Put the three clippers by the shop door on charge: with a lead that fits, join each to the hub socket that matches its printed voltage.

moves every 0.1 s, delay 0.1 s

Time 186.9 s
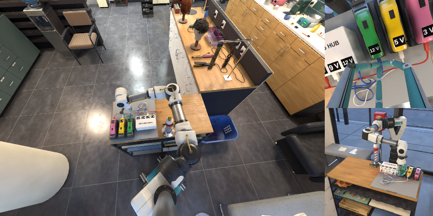C560 R425742367502599489427509568004t500496696i512509699m495503699e514655364 E458560

R501500502t500509497i482485491m519492491
Ri482487491m519490490
R501500501
hold
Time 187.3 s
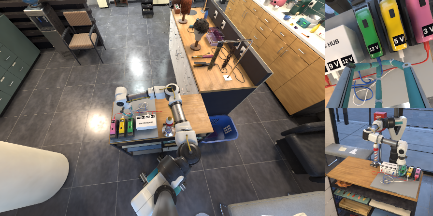C560 R426742368503599488426510567004t500494697i512508699m496501699e514655365 E458560

hold
hold
Rt500507497i486491494m514493493
R500499501t500503499i495497498m505498498
R500497502t500499500i501500500m499500500
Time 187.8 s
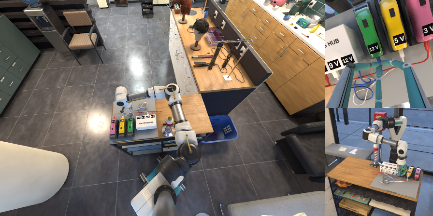C560 R426742369503599488426510567004t500494697i513508699m496501698e514655365 E458560

R499494504t500499500i501501500m499501500
R500488507t500499500i500501500m498501500
R502483509t500498500i501501500m498501500e501492500
R506478513t500491501i506503500m491506500e507487500
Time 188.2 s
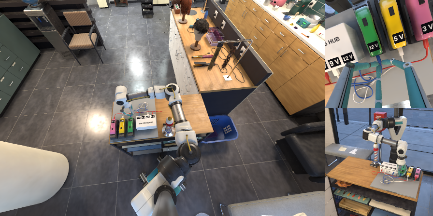C560 R426740370503599488426510567008t500492697i514509699m494502699e515654365 E458560

R511474517t500489502i506503500m489508500
R514470524t500491502i503502500m491506501
R515466528i499500500
R514467530
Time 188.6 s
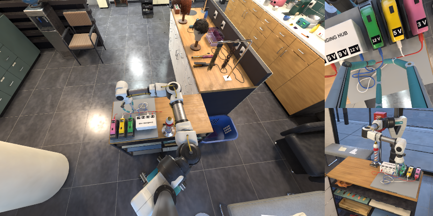C560 R429732378502599488426510567029t500480699i520512699m483510699e518650366 E458560

R511471527t500499500i499499500m499501500
R507478521
R504485514
R501491507
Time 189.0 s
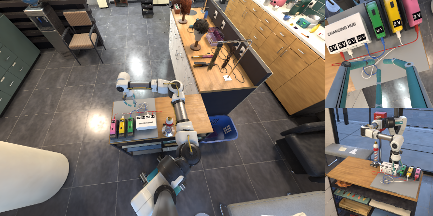C560 R433723387502599488426510567030t500479699i518511699m482511700e518647365 E458560

R500495502
hold
hold
hold
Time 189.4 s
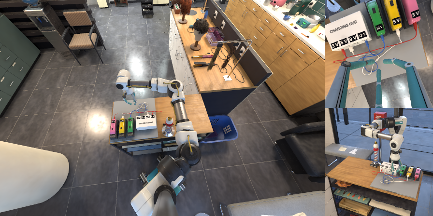C560 R433721388503599488426510567030t500479699i518511699m482511700e518646365 E458560

hold
hold
hold
hold
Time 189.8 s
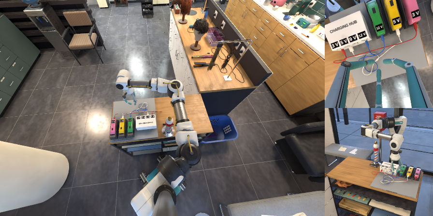C560 R433721388503599488426510567030t500479699i518511699m482511700e518646365 E458560

hold
hold
hold
hold
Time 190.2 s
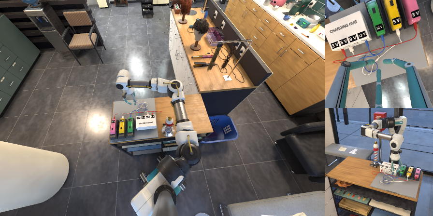C560 R433721388503599488426510567030t500479699i518511699m482511700e518646365 E458560

done
